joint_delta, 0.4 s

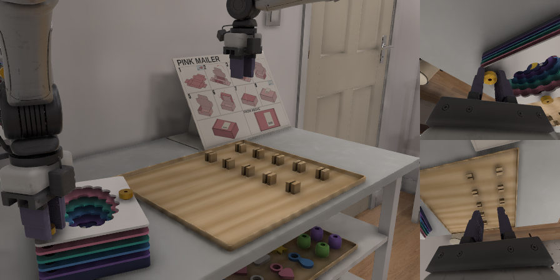R joints -56 13 2 134 9 -78 19, 67 -280 245, 0 1 -100, -21 -98 -1, 30. L joints -50 38 -16 101 14 -43 49, 8 369 99, 0 0 -100, 35 -94 0, 23. Torso joints 689. Base. Camera -508 675 400, 55 -78 -29, -81 -58 0

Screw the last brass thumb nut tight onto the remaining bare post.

R500500500500500499500500 L579624314500438533230477 B500500500
